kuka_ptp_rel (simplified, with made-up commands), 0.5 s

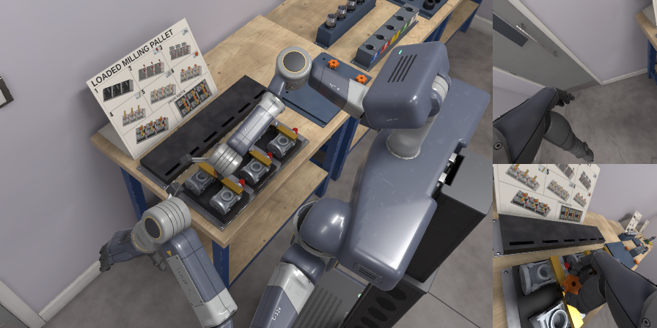R joints -13 97 -112 74 79 -100 141, 470 37 102, 1 0 -100, 57 -82 0, 29, tips 15 24 124, 24 68 125, 6 67 125, -10 43 56, -22 42 51. L joints 87 87 -59 107 72 -98 31, 403 439 271, -13 7 -99, -93 -35 10, 96, tips 15 12 123, 21 -106 124, 4 -106 125, -13 -107 122, -28 -104 102. Torso joints 611. Base. Camera -4 662 1215, 31 -50 -81, -83 -56 3

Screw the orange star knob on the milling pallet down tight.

R: PTP_REL {A1 0.87, A2 0.34, A3 -0.23, A4 1.86, A5 -1.39, A6 1.53, A7 -2.04}
R: GRIP(36.6)
R: SET_thumb({thumb_x -5.1, thumb_y -25.6, thumb_z 6.4})
R: SET_index({index_x 1.7, index_y 15.3, index_z 3.3})
R: SET_middle({middle_x -0.7, middle_y 15.0, middle_z 4.0})
